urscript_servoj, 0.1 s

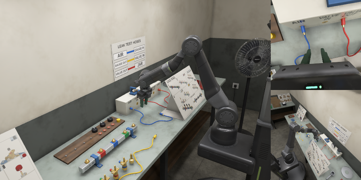R joints -16 36 86 -11 51 27, 596 49 90, 17 -10 -98, -10 -99 9, 34. Torso joints 390. Base. Camera -152 1134 742, 56 -74 -38, -81 -59 -5
servoj([-0.2718, 0.6216, 1.4959, -0.1889, 0.8928, 0.4773])
rq_move(175)
set_torso([0.390])
set_base([0.000, 0.000, 0.0000])

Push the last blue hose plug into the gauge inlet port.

servoj([-0.2793, 0.5564, 1.6522, -0.2650, 0.8831, 0.6103])
